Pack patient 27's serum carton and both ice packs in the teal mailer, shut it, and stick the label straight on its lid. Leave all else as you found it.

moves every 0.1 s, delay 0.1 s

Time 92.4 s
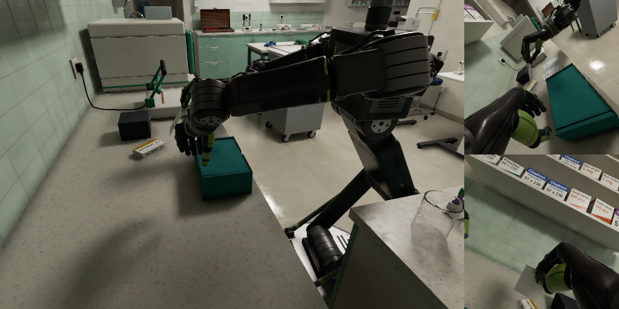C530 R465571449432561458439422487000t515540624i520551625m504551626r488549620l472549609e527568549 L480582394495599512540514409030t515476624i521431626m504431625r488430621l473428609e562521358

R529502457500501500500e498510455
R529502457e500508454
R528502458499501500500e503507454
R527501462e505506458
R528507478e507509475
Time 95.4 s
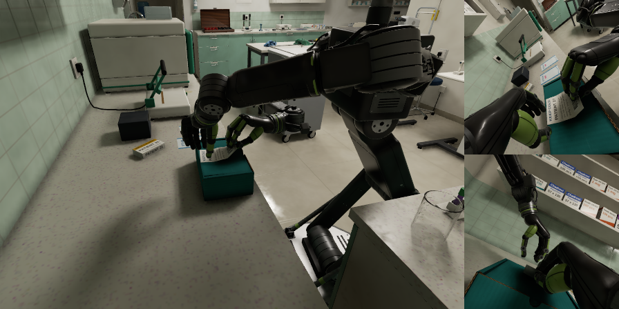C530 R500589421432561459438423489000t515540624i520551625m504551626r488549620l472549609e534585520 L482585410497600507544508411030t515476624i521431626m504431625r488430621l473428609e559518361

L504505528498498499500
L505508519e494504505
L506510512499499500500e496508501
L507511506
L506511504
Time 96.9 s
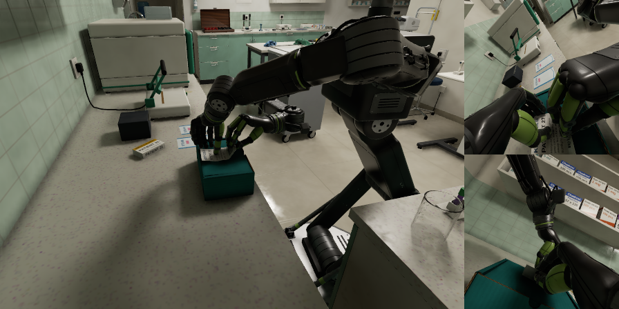C530 R500589421432561459438423489000t515540624i520551626m503550625r488549620l472549609e534585519 L485592424498600503548503412030t515475624i521431626m504431625r488430621l473428609e555516366

hold
hold
Rt501514495m501495498
R501499501
hold
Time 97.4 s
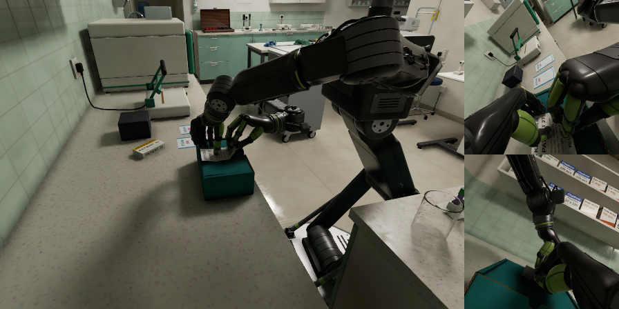C530 R500589421432561459438423489000t515539624i521550626m504550625r488549620l472549609e534585519 L485592424498600502548503412030t515475625i521431626m504431625r488430621l473428609e555516366

hold
hold
Rt501512496i499494498m500497498
Rt500505498i500498499m500499499 Lt500502501
Rt500499500i500501500m500501500r500501500l500501500 L502507501
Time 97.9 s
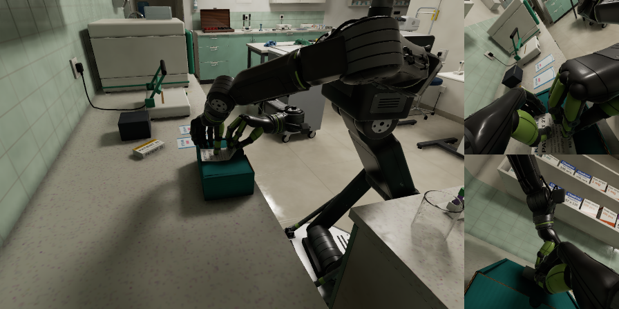C530 R500590421432561459438423489000t515538624i521550626m504549625r488549620l472549609e534585519 L485592424498600502548503412030t515475625i521431626m504431625r488430621l473428609e555516366

Rt500498500i500504501m500503500r500503500l500503500
Rt500497500i500509502m500506501r500505500l500505500 Lt500502500
Rt501492499i500516501m500512500r500512501l500515500
Rt501492499i500513501m500510500r500510501
Rt501493499i500510500r500508501l500508500 L503507500
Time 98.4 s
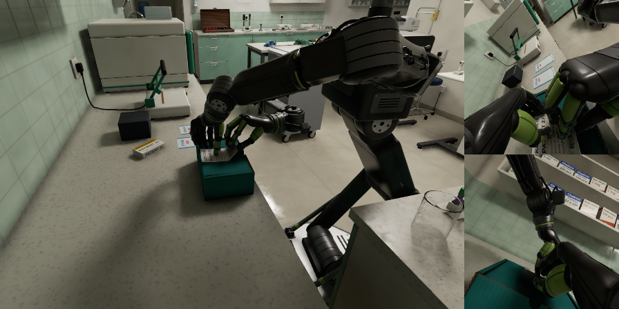C530 R500589420432561459438423489013t514530624i521559627m504558625r488558621l472559610e534585519 L485592424498600502548503412030t515476624i521431626m504431625r488430621l473428609e555516366

Ri500502499l501503500
Rt501499500
Ri500498499 L502507500
R500499501501500497500t501501500
R500498501502500493500t501502500
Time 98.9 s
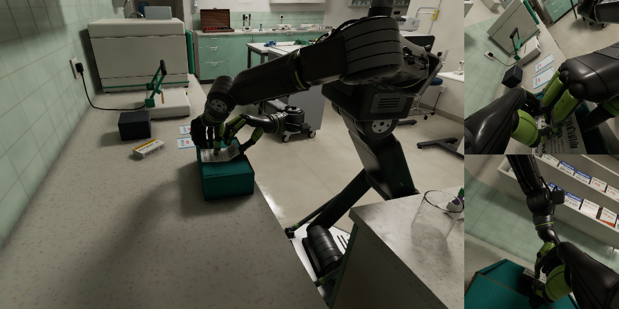C530 R500589421433562459436424488022t515525624i521563626m504562625r488563622l473565609e534585519 L485592424498600502548503412030t515476624i521431626m504431625r488430621l473428609e555517366

R500498501503500488500t501502500
R500498501503500486500t501503500
R502498501503500485500
R504498502503500485500e496493495 Lt501501500
R506498502503500487500t500501500
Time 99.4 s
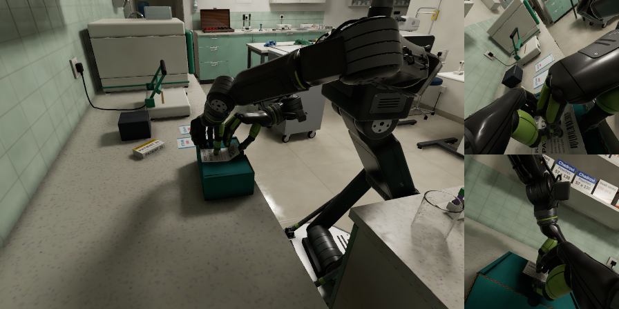C530 R500590421449578463421441485019t516528624i521562626m504562625r488563622l473565609e533584518 L485592424498600502548503412030t515476624i521431626m504431625r488430621l473428609e555517366

R508497502502499491500t500501500
R508497502502499493500 Lt499501501
R507498502502500493500 Lt497501501
R505500502501500494500t500502500 L502507500
R504500502501500496500
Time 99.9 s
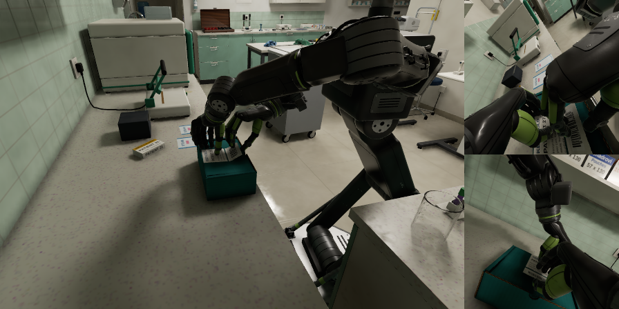C530 R504590421462586466413455482018t515529624i521562626m504562625r488563622l473565609e533582516 L485592424498600502548503412030t516476624i521431626m504431625r488430621l473428609e555517366

R504500502501500496500 Lt498501501
R504499502
Lt497501501
R501500501500500499500 L501508500
Lt497502500
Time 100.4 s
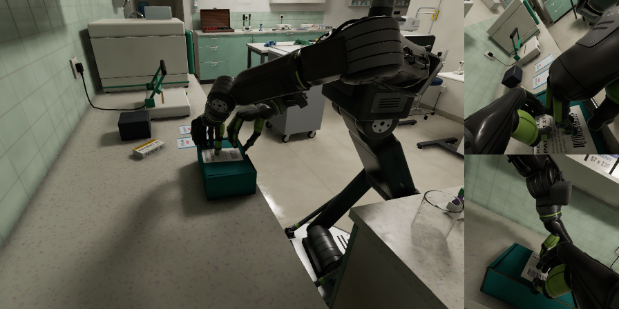C530 R506590422466588467411459482016t516531624i521562626m504562625r488563622l473565609e533582515 L485592424499600502548503412030t516475625i521431626m504431625r488430621l473428609e555517366

hold
R500499501
L501507500t496501500
R500499501
R499499501
hold
Lt496500500
hold
Rt499498500i500502500m500502500r500502500l500502500
R500496506 Lt495500500
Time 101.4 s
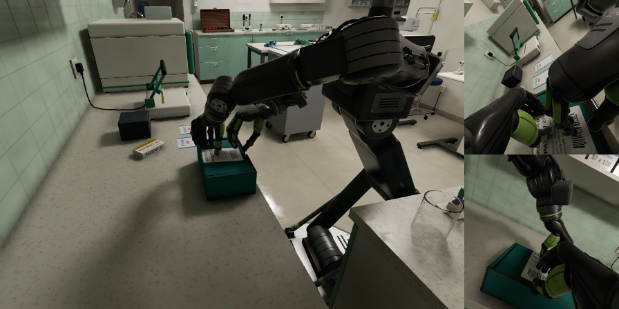C530 R505590422467588467410460482016t516531624i521562626m504562625r488563622l473565609e533582515 L485592424499600502548503412031t516476624i521431626m504431625r488430621l473428609e554517366

R501492513t500496500i500504500m500504500r500504500l500504500
R501489518t500497500
R500488521t500497500i500503500m500503500r500503500l500503500e495495515
R500487522t500496500i500504500m500504500r500504500l500504500e494494516
R500487521
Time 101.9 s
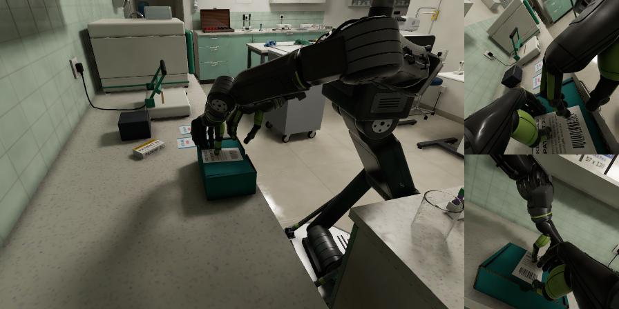C530 R506586429467588467410460482024t515527624i521567626m504566625r487567622l473569609e531581521 L485592424499600502548503412030t515476624i521431626m504431625r488430621l473428609e554517366

R501487521t500495500i500504500m500505500r500505500l500504500
R501487522t500497500r500503500
R500488520t500496500i500504500m500504500r500504500l500504500
R500490517
R500493511
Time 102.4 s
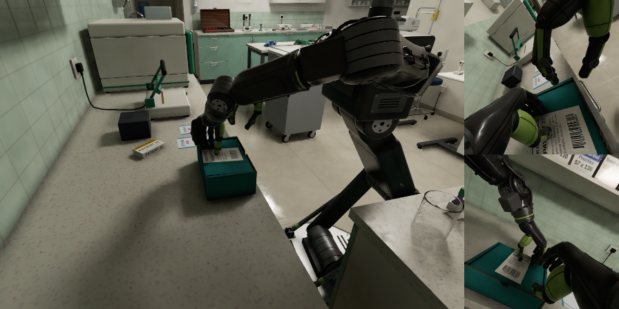C530 R506579440467588467410460482036t515521624i521572626m504573625r487573622l473575610e530579529 L485592424499600502548503412031t515476624i521431626m504431625r488430621l473428609e554517366

hold
Lt496499500
hold
L501507499
hold
L500505499
L499502497t496499499
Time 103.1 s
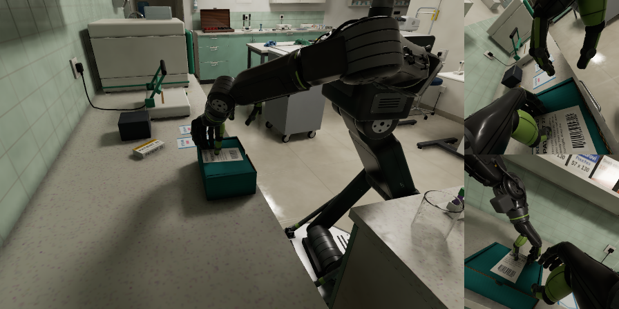C530 R505578443467588467410460482039t515520624i521574626m504574625r487575622l473577610e530579531 L485592424499600502548503412030t515475624i521431626m504431625r488430621l473428609e555517366

R501499501 L495501496501501501500
L490500496
L488501497t498501500
L488501497t498502501
L490501498t498502501
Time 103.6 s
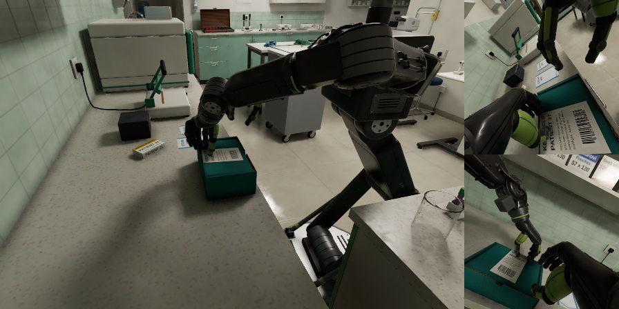C530 R505578443467588467410460482039t515520624i521574626m504574625r487575622l473577610e530579531 L481592422499600503547503412029t514474624i521431626m504431625r488430621l473428609e553519367

L494502499t499502501
hold
hold
hold
L507503501
L515503503
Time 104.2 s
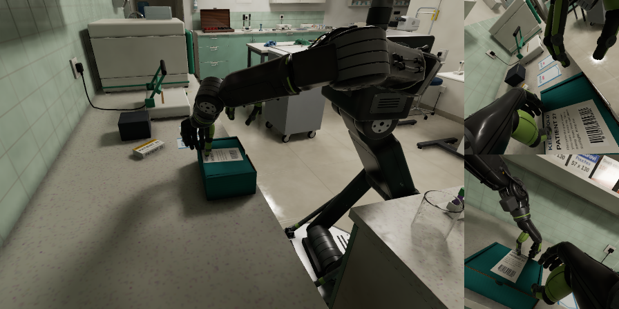C530 R506578443467588467410460482039t515520624i521574626m504574625r487575622l473577610e530579531 L478592422499600503548503412030t515475624i521431626m504431625r488430621l473428609e552520368

L521503504
L524503505t503503501
L525503506t505504501
L525503506
L525503506t506503501
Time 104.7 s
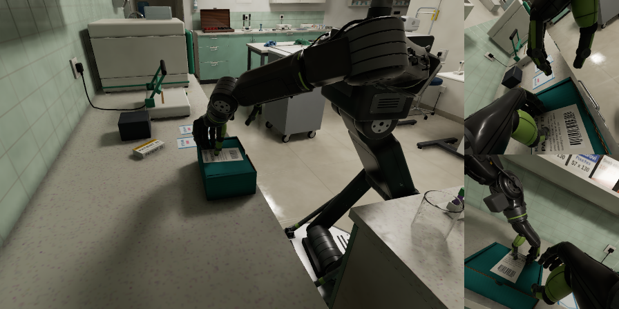C530 R506578443467588467410460482039t515520624i521574626m504574625r487575622l473577610e530579531 L488592424498600503547504412029t511475624i521431626m504431625r488430621l473428609e557516364

L524503505
L523503505t506503501
L522503505
L516503504
Lt504502500
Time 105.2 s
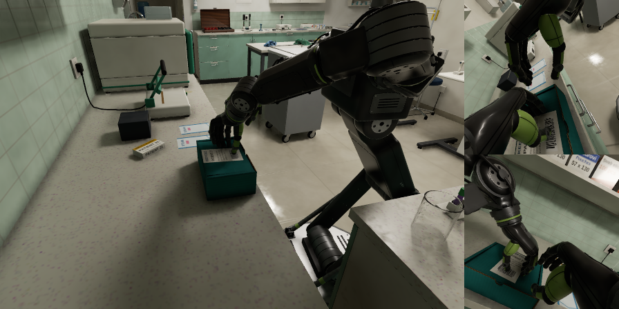C530 R505578443467588467410460482039t515520624i521574626m504574625r487575622l473577610e530579531 L499592427498600503547504412030t515476625i521431626m504431625r488430621l473428609e562511361

hold
hold
L503495501e502505496
L503487500i500499500e505504494
L502481495t499500500
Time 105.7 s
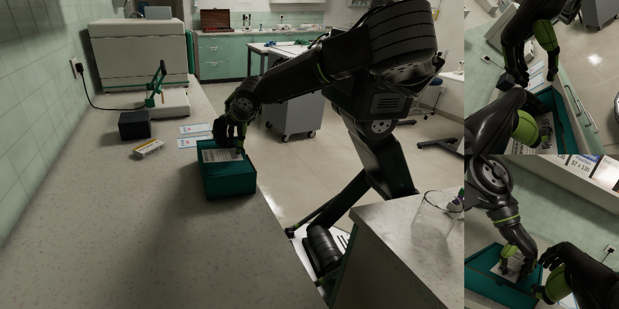C530 R505578443467588467410460482039t515520624i521574626m504574625r487575622l473577610e530579531 L501592427498600503547503412032t518477624i521431626m504431625r488430621l473428609e563511361

L504480490t497501500i500498500m500498500r500498500l500498500
L506484483t497500500e516507486
L506487477t498503500i500496500m500496500r500496500l500496500e518514483
L508488469i500497500e522514482
L509486465t500504500i500496500m500496500r500496500l499496500e526515481
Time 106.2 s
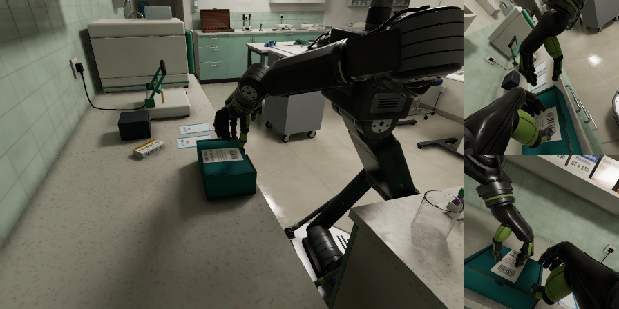C530 R506578443467588467410460482039t515520624i521574626m504574625r487575622l473577610e530579531 L503584419498600503547504412035t515478625i521428626m504428625r488428622l473426609e571514354

L509485464t500503500
L509486466t500503500i500497500m500497500r500497500l500497500
L507488473
L505491481
L503495491
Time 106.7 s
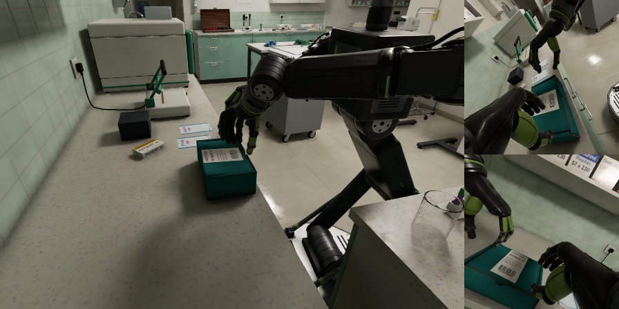C530 R506578442467588467410460482039t515520624i521574626m504574625r487575622l473577610e530579531 L507577400498600503547504412045t515483624i521423626m504424625r487423622l473421609e584519346

hold
L501499501500500500500
hold
hold
hold
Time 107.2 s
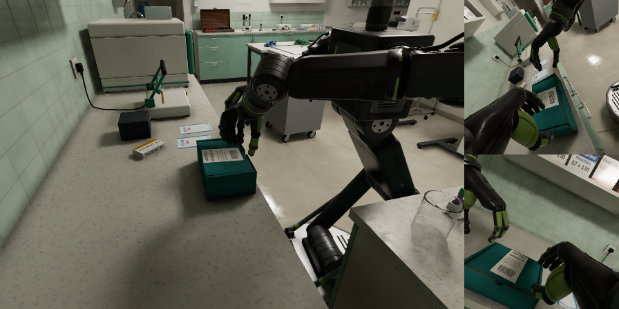C530 R505578443467588467410460482039t515520624i521574626m504574625r487575622l473577610e530579531 L508576398498600503547504412045t515483624i521423626m504423625r487423622l473421609e586520345

hold
hold
hold
hold
hold
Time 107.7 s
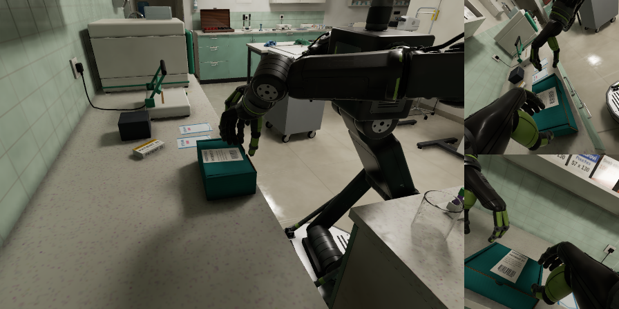C530 R505578443467588467410460482039t515520624i521574626m504574625r487575622l473577610e530579531 L508576397498600504547504412045t515483624i521423626m504423625r487423622l473421609e586520345

done
